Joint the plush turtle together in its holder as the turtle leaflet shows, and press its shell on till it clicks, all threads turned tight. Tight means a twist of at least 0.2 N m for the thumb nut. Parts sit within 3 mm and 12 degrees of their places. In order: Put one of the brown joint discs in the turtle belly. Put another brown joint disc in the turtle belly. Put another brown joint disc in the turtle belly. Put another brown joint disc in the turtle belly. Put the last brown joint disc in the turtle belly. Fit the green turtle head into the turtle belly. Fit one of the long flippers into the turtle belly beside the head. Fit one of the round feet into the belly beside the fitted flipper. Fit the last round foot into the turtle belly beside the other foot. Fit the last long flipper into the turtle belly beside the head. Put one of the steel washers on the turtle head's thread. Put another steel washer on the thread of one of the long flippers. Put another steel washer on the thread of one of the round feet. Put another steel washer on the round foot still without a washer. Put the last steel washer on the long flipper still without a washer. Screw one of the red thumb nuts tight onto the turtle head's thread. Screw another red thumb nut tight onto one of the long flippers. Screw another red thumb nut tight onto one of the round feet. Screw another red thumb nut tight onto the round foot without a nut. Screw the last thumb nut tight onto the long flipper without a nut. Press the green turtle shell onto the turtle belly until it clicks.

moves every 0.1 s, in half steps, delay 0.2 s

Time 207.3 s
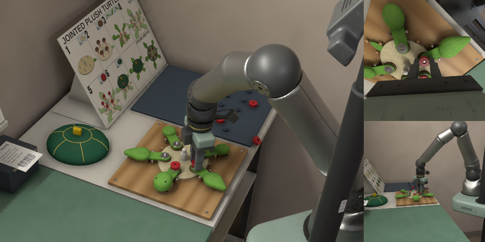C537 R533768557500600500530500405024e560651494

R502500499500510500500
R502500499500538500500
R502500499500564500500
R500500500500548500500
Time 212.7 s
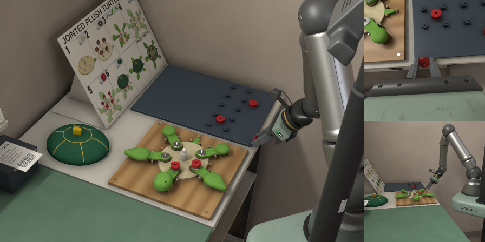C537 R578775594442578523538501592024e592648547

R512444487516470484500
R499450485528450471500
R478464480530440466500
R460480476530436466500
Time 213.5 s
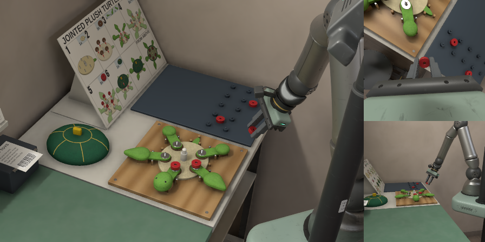C537 R570761587459590516464468588024e599636523

R447492476518432473500
R449492476516430473500
R450490477512428474500
R449492476510428475500
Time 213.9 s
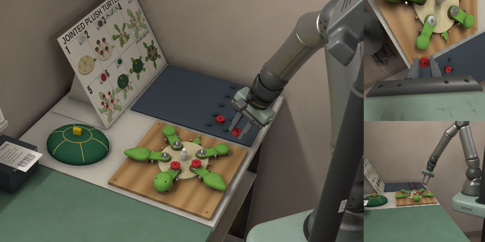C537 R558759581472595511419471551024e595636518

R449492476507428476500
R449492476505428477500
R449492476503426478500e459512493
R451494475499426479500e462512501
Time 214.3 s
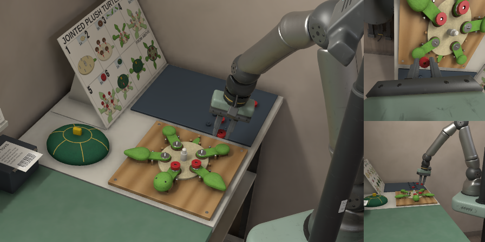C537 R545757575488599505401488490024e589637517

R459510480498434482500e473514520
R475524488497446486500e484514538
R487518494497468492500e494510530
Re500504513
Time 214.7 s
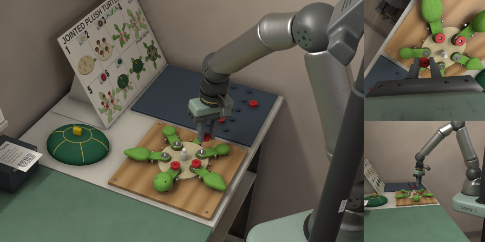C537 R538759572499600500414500449024e582640520

hold
R500500500
R500504500
R501516502
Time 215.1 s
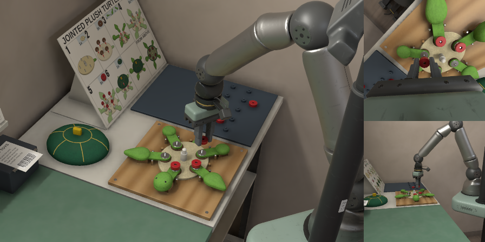C537 R537760572500600500416500445024e582640522

R501528502
R501528502
R501522502e493508517
R500518500e498506518
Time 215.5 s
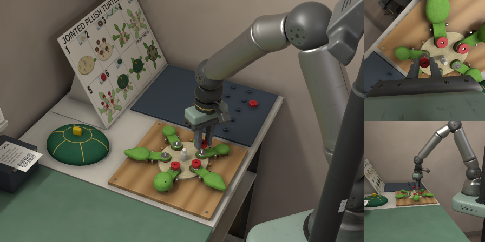C537 R538765572500600500416500445024e580642524

R500514500e498504513
R500512500e498504507
hold
hold
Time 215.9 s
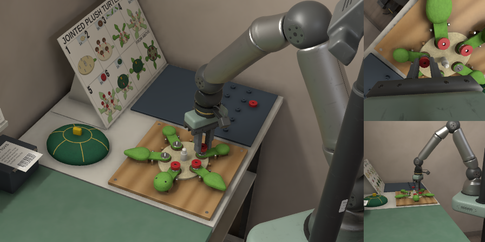C537 R538768572500600500416500445025e579643526

hold
hold
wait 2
R497500499502546499500e506500506
R497500499502592499500
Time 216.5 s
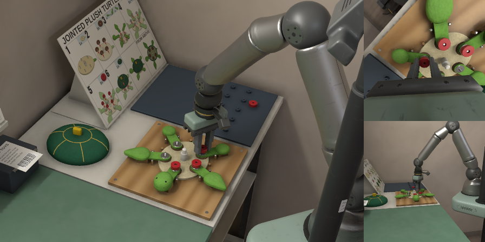C537 R538768572500600500414500450024e579643527

R500500500500608500500
R500500500502608499500
R500500500502610499500e477504476
R500500500500610500500
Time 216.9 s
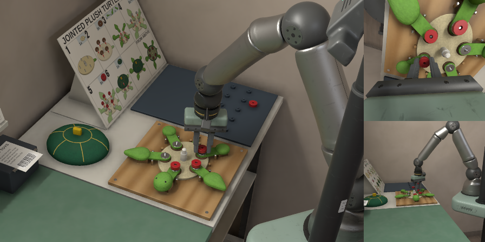C537 R537768572500600500404500529024e578643525

R500500500502608499500
R500500500502608499500e474506475
R500500500500610500500
R500500500500610500500
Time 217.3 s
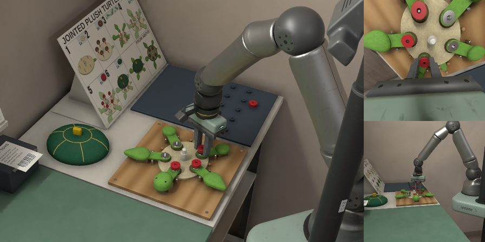C537 R537768572500600500457500590024e573644520

R501500502500608500500e474510473
R501500502500608500500
R500500500500610500500
R500500500500608500500e471514472
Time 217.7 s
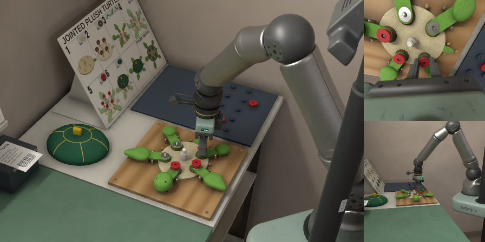C537 R537768572500600500529500596024e568646515

R500500500500608500500
R500500500500608500500
R502500499500610500500e468520469
R500500500500610500500
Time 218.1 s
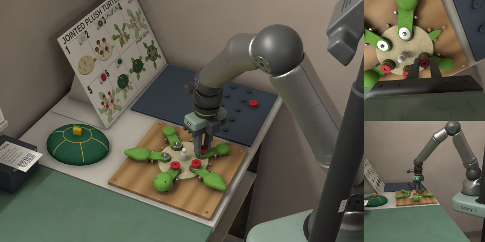C537 R537768572500600500590500543024e562649509

R500500500500608500500
R500500500500608500500e465528468
R500500500500610500500
R500498500500610500500
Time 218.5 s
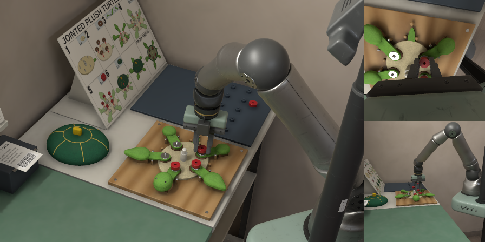C537 R537768572500600500588500452024e554655502

R500498500500608500500e465536468
R500500500500608500500
R500500500500608500500
R500500500500602500510e470538475
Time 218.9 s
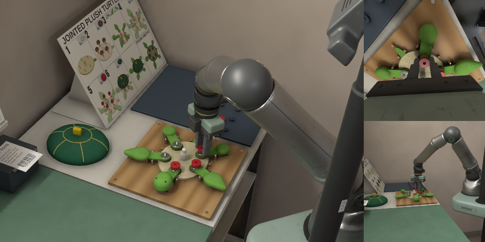C537 R537768572500600499523500403024e546663495

R500500500500564500509
hold
hold
R499500498502492499500
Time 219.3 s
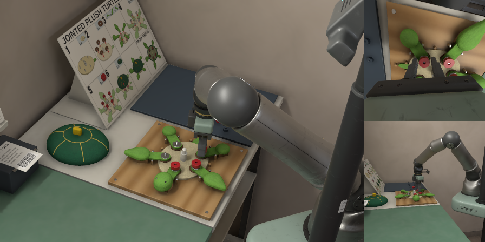C537 R538768572500600499485499401033e542668492

R500500500500454500500
R500500500500412500500
R501500502500394500500e530462525
R499500498500390500500
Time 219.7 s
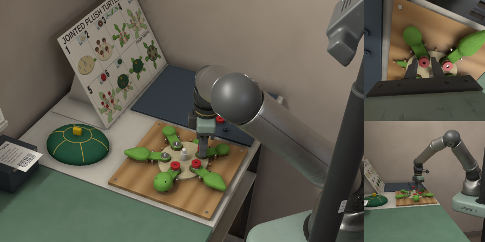C537 R537768572500600500529500404033e545664494

R500500500500390500500
R502498499500392500500e533468529
R500500500500392500500
R500500500500392500500
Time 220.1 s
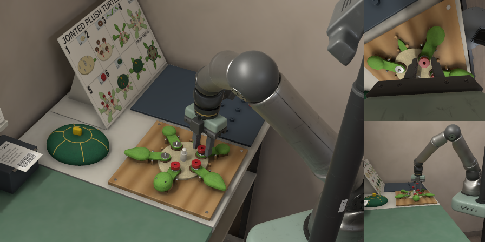C537 R538768572500600500586500449033e553656500

R500498500499392498500e531476529
R499500498499390498500
R498500501500390500500e530482530
R501500502498392501500
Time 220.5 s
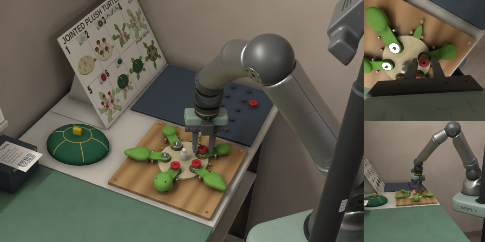C537 R537768572500600500592500540033e560650507

R499500498498392501500
R500500500500392500500e528486524
R500498500500392500500
R499500498500390500500
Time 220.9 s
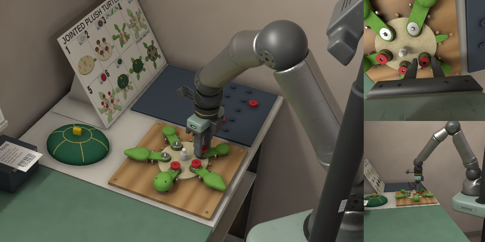C537 R538768572500600500542500591033e567647514

R501500502500390500500
R500500500500392500500e520494521
R500500500500392500500
R500500500500392500500
